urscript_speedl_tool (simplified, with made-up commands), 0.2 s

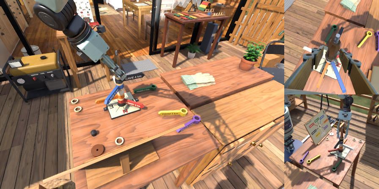R -110 380 575, 41 85 33, 64 0 -77, 56. Base. Camera 617, 2 68 74, 100 -3 0

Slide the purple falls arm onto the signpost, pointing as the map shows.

speedl(in_tool([-0.012, 0.002, -0.078, 0.00, 0.00, 0.00]), a=5)
rq_move(174)
set_base([0.000, 0.000, 0.00])
